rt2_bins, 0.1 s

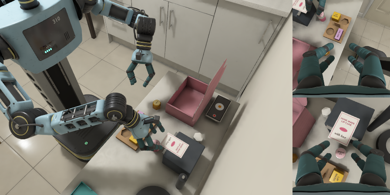R 665 -62 86, 53 26 -81, 43 -90 0, 53, tips 19 -35 131, 19 35 131, -19 35 131, -19 -35 131. L 479 92 140, 22 -55 -80, -93 -37 0, 36, tips 19 26 131, 19 -26 131, -19 -26 131, -19 26 131. Base. Camera 824 -335 755, -36 49 -80, 82 57 -2

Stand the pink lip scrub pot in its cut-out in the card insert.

0 128 128 127 129 129 127 133 128 128 128 128 128 128 128 128 128 128 128 128 128 128 128 128 128 128 173 128 128 128 128 128 128 128 128 128 128 128 128 128 128 128
